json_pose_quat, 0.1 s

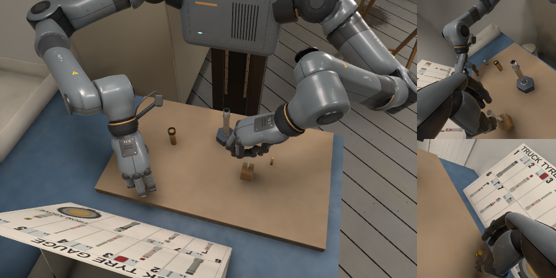R 552 -91 63, 2 1 -100, 86 50 2, 35, tips 17 21 124, 26 73 125, 6 73 125, -13 40 67. L 457 139 140, 0 -2 -100, -17 99 -2, 27, tips 17 -25 124, 25 -69 125, 6 -68 125, -13 -40 67. Camera 851 171 726, -55 -18 -81, -28 96 -3
{"right": {"position": [0.552, -0.091, 0.063], "rotation": [0.005, 0.498, 0.867, 0.006], "gripper": 0.035, "thumb": [0.017, 0.021, 0.124], "index": [0.026, 0.073, 0.125], "middle": [0.006, 0.073, 0.125], "ring": [-0.013, 0.040, 0.067]}, "left": {"position": [0.457, 0.139, 0.140], "rotation": [0.002, 0.085, -0.996, 0.008], "gripper": 0.027, "thumb": [0.017, -0.025, 0.124], "index": [0.025, -0.069, 0.125], "middle": [0.006, -0.068, 0.125], "ring": [-0.013, -0.040, 0.067]}}

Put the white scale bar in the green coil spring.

{"right": {"gripper": 0.036, "index": [0.025, 0.073, 0.125], "ring": [-0.013, 0.040, 0.066]}, "left": {"position": [0.457, 0.139, 0.134], "gripper": 0.019, "thumb": [0.017, -0.029, 0.124], "index": [0.025, -0.064, 0.125], "middle": [0.006, -0.063, 0.125], "ring": [-0.013, -0.040, 0.066]}}
